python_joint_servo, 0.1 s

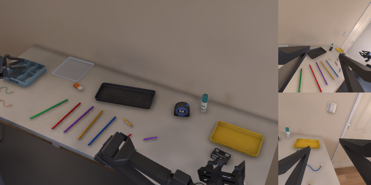R joints -88 -59 166 88 72 47, 258 -583 203, 96 -25 -12, -18 -88 44, 66. L joints 13 -62 149 72 31 116, 269 319 299, 73 -67 -11, -66 -74 15, 66. Camera -547 -661 1144, 67 36 -65, 47 -88 -1
right.servo_j([-1.537, -1.023, 2.895, 1.538, 1.256, 0.828])
right.gripper.move(0.066)
left.servo_j([0.224, -1.085, 2.594, 1.256, 0.547, 2.028])
left.gripper.move(0.066)

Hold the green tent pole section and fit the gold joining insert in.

right.servo_j([-1.509, -1.032, 2.895, 1.529, 1.245, 0.848])
left.servo_j([0.224, -1.084, 2.594, 1.263, 0.547, 2.017])
